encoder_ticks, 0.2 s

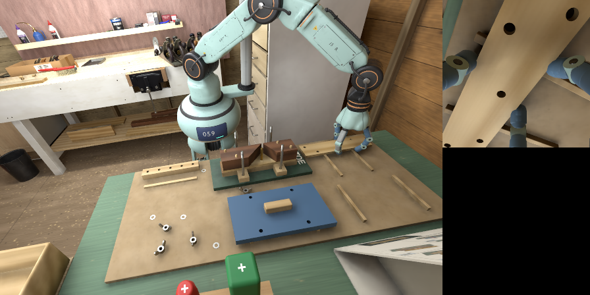R joints -48 47 78 -6 50 52, 386 449 30, -1 0 -100, 100 -1 -1, 67, tips 0 -48 147, 32 21 146, -32 22 146. Torso joints 285. Base. Camera 918 -15 522, -79 4 -61, 14 98 -11
1504,2579,2937,1974,2622,2641,67,0,-48,147,32,21,146,-32,22,146,285,0,0,2048

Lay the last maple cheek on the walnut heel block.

1504,2577,2938,1974,2624,2641,52,0,-36,146,29,12,144,-29,13,145,285,0,0,2048
